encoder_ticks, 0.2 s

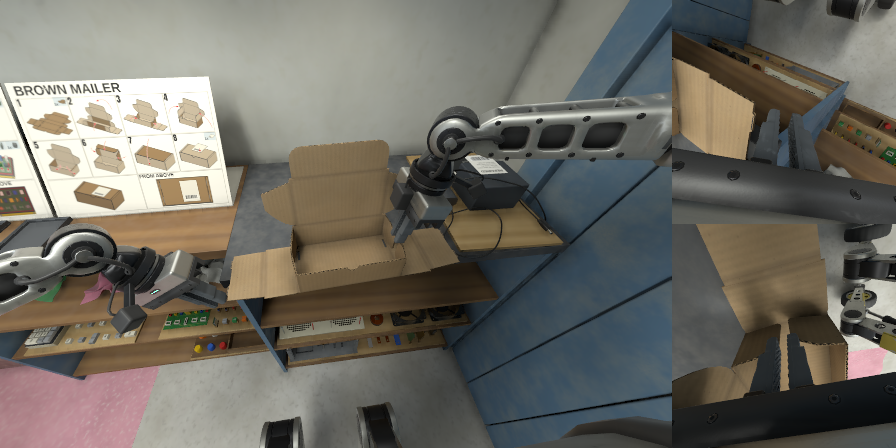R joints 103 51 -111 111 -81 68 -36, 413 -176 883, 0 18 -98, -100 -4 -1, 9. L joints 43 68 -61 118 -90 62 -137, 356 193 810, 2 -50 -87, -5 86 -50, 12. Torso joints 360. Base. Camera 118 -10 1235, 69 -9 -72, -13 -99 0
3216,2627,786,3310,1132,2825,1639,9,2538,2826,1350,3393,1027,2751,493,12,360,0,0,2048

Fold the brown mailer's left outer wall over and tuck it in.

3206,2622,780,3304,1126,2819,1639,12,2537,2807,1343,3388,1005,2749,508,12,360,0,0,2048
